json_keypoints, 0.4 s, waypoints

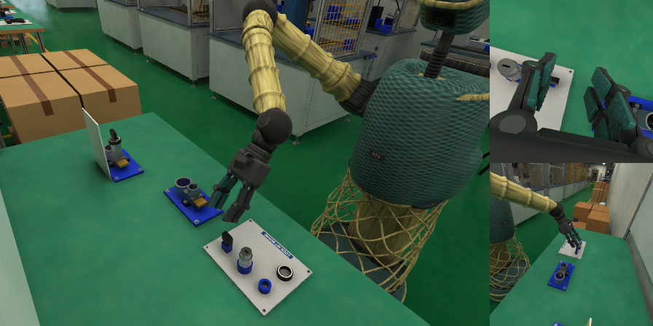R 832 -5 123, 61 8 -79, 13 -99 0, 50. Camera 1108 432 616, -49 -66 -57, -83 56 7
{"arm": {"points": [758.3, -14.5, 217.2, 827.2, 29.7, 122.7, 836.0, -39.6, 122.6]}}

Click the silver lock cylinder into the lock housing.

{"arm": {"points": [756.7, 87.2, 212.6, 825.0, 131.1, 117.6, 834.1, 61.8, 117.8]}}
